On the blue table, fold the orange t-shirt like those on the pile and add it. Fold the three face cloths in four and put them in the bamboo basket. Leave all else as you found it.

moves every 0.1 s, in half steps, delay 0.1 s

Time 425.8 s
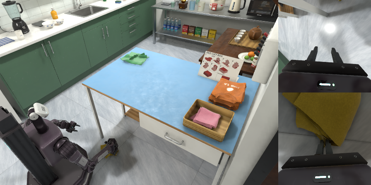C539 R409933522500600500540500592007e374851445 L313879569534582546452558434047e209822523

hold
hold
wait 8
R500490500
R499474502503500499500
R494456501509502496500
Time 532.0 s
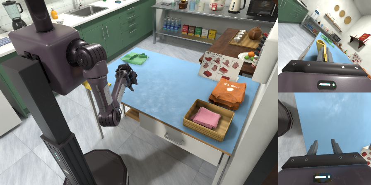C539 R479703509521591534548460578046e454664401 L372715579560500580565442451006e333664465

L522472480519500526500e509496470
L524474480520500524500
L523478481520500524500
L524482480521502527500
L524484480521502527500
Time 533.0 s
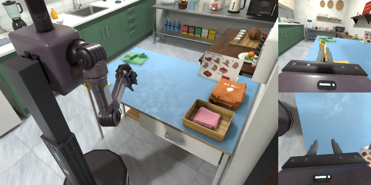C539 R479703509521591534548460578046e454664401 L386705568560500580580503440006e334660450

L532502475522500525500
L534512472520500524500
L536520468519502526500
L538526469519502526500
L538530469520500524500
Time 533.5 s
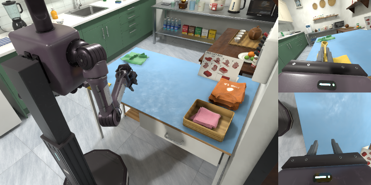C539 R479703509521591534548460578046e454664401 L396708561561500579574534442006e334659448

L537534471519500523500
L536538473517502522500
L532538475515502521500
L524534480513500517500
L517526484509500512500
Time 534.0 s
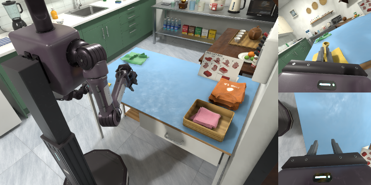C539 R479703509521591534548460578046e454664401 L406718554562500579564557449006e337661452

L511516490505502508500
L504508493502502504500
L500502496502500501500
hold
hold
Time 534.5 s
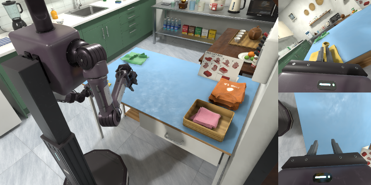C539 R479703509521591534548460578046e454664401 L408722552562500578561562451006e337661453

hold
hold
L496500500
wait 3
L498498499500500500540
L498498499500500500540
L498498499500500500540
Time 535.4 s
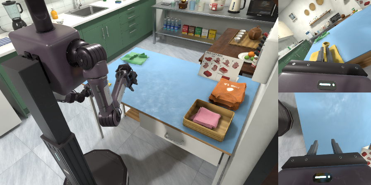C539 R479703509521591534548460578046e454664401 L407722552562500578562562451006e337661453

L500500500500500500540
L500500500502500501540
L499498497502500501540
L499498497500500500527
hold
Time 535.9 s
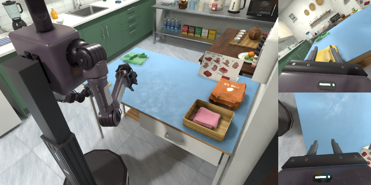C539 R479703509521591534548460578046e454664401 L407722552562500578561562451060e337661453

hold
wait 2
L503498495
L508496491
L515494488
L518494485
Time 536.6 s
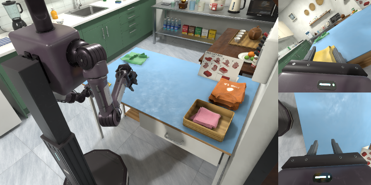C539 R479703509521591534548460578046e454664401 L409721551562500578561562451060e338661452

L520496482
L520498482
L521498485
L517498487
L511498490
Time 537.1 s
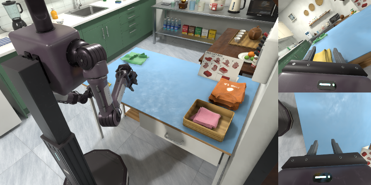C539 R479703509521591534548460578046e454664401 L415721547562500578561562451060e340661450

L504498493
hold
L499500497
hold
L500498500
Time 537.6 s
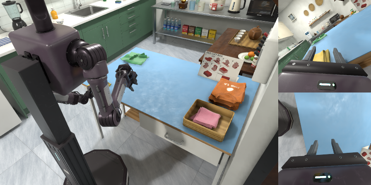C539 R479703509521591534548460578046e454664401 L416721546562500578561562451060e341661450

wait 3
L498498499
hold
hold
L495498490502500501500
L489498479502500501503
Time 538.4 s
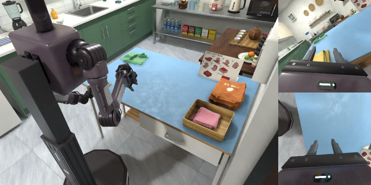C539 R479703509521591534548460578046e454664401 L416721546562500578561562451060e340660449

L483500471503498502500
L479500466504498505505
L477498465506500506500
L472500466508500510500
L469504467513498517500e487488480
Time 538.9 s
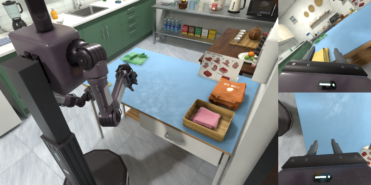C539 R479703509521591534548460578046e454664401 L410721537562500579558568455065e336657444

L470506469517498522504
L469510474520498524500
L470512479520498524500
L476512490520498524500
L479514496519498526500
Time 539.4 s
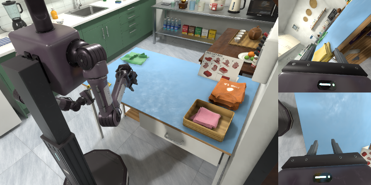C539 R479703509521591534548460578046e454664401 L402724531560500580541586470069e332655442

L480514502519498526500
L480512506519500526500
L478514510519500526500
L475514513519498526500
L478512517519498523500
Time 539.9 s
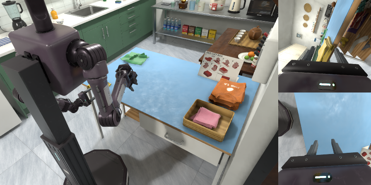C539 R479703509521591534548460578046e454664401 L396728533559500581517598487069e329657446

L477512521517498522500
L483512532515498521500
L492510540512500519500
L503506537507500511500
L508502529
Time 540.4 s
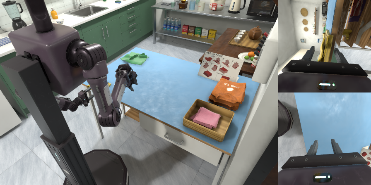C539 R479703509521591534548460578046e454664401 L393731541559500581500600500069e328659452

L512500519
L509500512
L506498506
hold
hold
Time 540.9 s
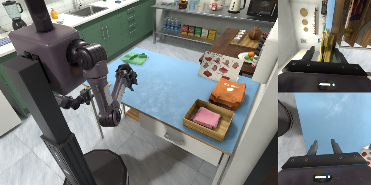C539 R479703509521591534548460578046e454664401 L396731546559500581500600500069e330661455

hold
hold
L499500497
hold
L499500497
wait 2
L500496500502502501471
L501492503
L501486503
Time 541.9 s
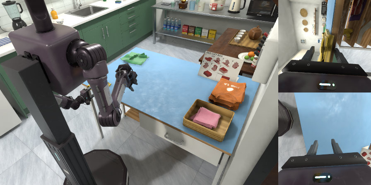C539 R479703509521591534548460578046e454664401 L396730546559500581500600500069e329661455

L500480500
L498480499
L498482499
L500488500
L500494500500500500488
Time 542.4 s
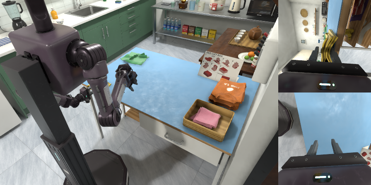C539 R479703509521591534548460578046e454664401 L396726546559500581499600500040e327659453

L502498504
L506500506501500498490
L506498506501500498490
L504498505500500500491
L501500503500500500491
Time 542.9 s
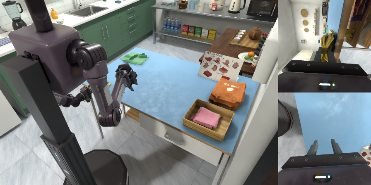C539 R479703509521591534548460578046e454664401 L397726548559500581500600500011e328660454

L500500500500500500494
L498502499500500500494
L498504499500500500495
L498502499500500500495
L501498498500500500495
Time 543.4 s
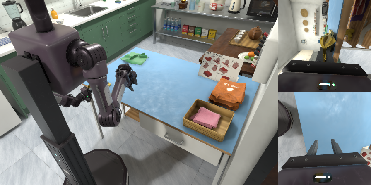C539 R479703509521591534548460578046e454664401 L397727548559499581500600500009e328660455

L499498497
hold
L498500499
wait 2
L500488500496500502500
L501476503494498506500
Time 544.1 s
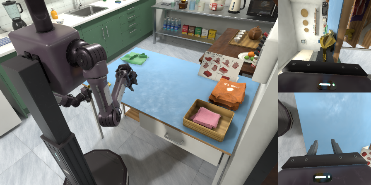C539 R479703509521591534548460578046e454664401 L397727548559499581500600500009e328660455

L501464503490498508500
L498454503488500509500e477480465
L496448502486500510500e475476464
L496444502485500512500
L495442504485500512500
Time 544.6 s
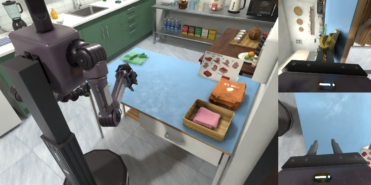C539 R479703509521591534548460578046e454664401 L397717549558512580493599491009e323655447

L493444503484500511500
L492444502484500511500
L492446502484500511500
L493452500486500510500
L493460500490500508500
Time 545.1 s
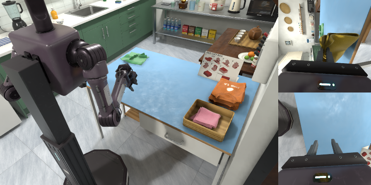C539 R479703509521591534548460578046e454664401 L395700550556531577481595475009e314648441

L493470500492500505500
L496480500493500503500
L497490498496500502500
hold
hold
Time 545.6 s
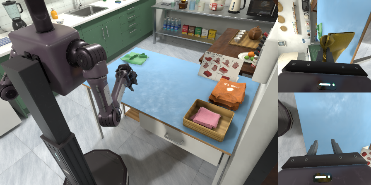C539 R479703509521591534548460578046e454664401 L394694550554538575478593470009e312646440

hold
hold
hold
hold
hold
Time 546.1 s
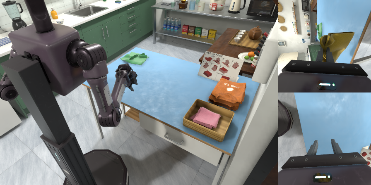C539 R479703509521591534548460578046e454664401 L394694550554538575478593470009e312646440

hold
hold
hold
hold
hold
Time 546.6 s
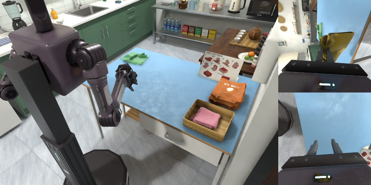C539 R479703509521591534548460578046e454664401 L394694550554538575478593470009e312646440

hold
hold
hold
hold
hold
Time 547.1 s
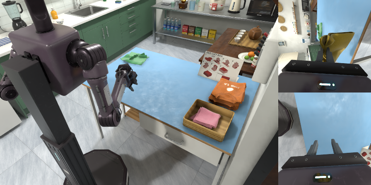C539 R479703509521591534548460578046e454664401 L394694550554538575478593470009e312646440

hold
hold
hold
hold
hold
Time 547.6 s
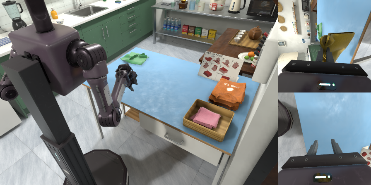C539 R479703509521591534548460578046e454664401 L394694550554538575478593470009e312646440

hold
hold
hold
hold
hold
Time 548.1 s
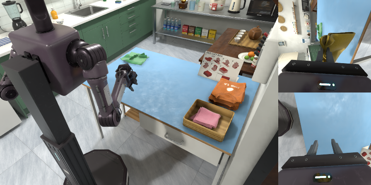C539 R479703509521591534548460578046e454664401 L394694550554538575478593470009e312646440

hold
hold
hold
hold
B501500497
